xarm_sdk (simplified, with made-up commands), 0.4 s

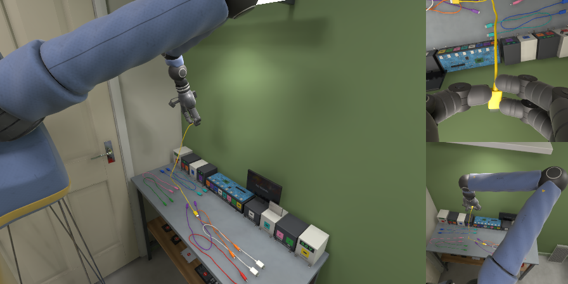R 728 -159 469, 35 2 -94, 32 94 14, 6, tips 0 -18 160, 15 7 163, -15 14 161. Base. Camera 37 -882 814, 69 60 -41, 66 -75 1
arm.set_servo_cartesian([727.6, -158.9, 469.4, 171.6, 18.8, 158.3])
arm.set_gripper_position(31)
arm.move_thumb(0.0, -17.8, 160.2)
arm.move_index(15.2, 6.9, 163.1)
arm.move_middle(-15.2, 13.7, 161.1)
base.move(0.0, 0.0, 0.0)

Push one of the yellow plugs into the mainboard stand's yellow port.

arm.set_servo_cartesian([720.8, -216.7, 382.0, 170.7, 15.4, 160.8])
arm.set_gripper_position(0)
arm.move_thumb(0.0, 5.2, 144.2)
arm.move_index(15.2, -14.1, 148.1)
arm.move_middle(-15.2, -5.3, 150.1)
